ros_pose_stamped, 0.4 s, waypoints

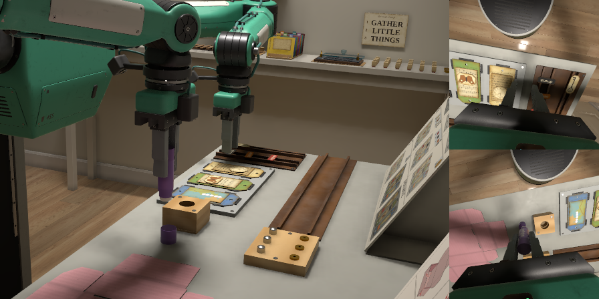R 469 -256 116, -1 0 -100, 1 100 0, 23. L 442 138 42, 0 0 -100, 1 100 0, 32. Base. Camera 815 -1004 393, -31 91 -29, 94 33 5
right_pose: {position: {x: 0.4689, y: -0.2564, z: 0.1160}, orientation: {x: -0.003, y: -1.000, z: 0.000, w: 0.003}}
right_gripper: {position: 0.0227}
left_pose: {position: {x: 0.4415, y: 0.1376, z: 0.0424}, orientation: {x: -0.007, y: -1.000, z: 0.001, w: 0.000}}
left_gripper: {position: 0.0321}
base: {forward: 0.0000, left: 0.0000, turn_left: 0.000}

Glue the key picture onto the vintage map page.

right_pose: {position: {x: 0.4687, y: -0.2559, z: 0.1162}, orientation: {x: -0.003, y: -1.000, z: 0.001, w: 0.003}}
right_gripper: {position: 0.0119}
left_pose: {position: {x: 0.4287, y: 0.2562, z: 0.0411}, orientation: {x: -0.007, y: -1.000, z: 0.001, w: 0.000}}
base: {forward: 0.0001, left: 0.0000, turn_left: 0.000}
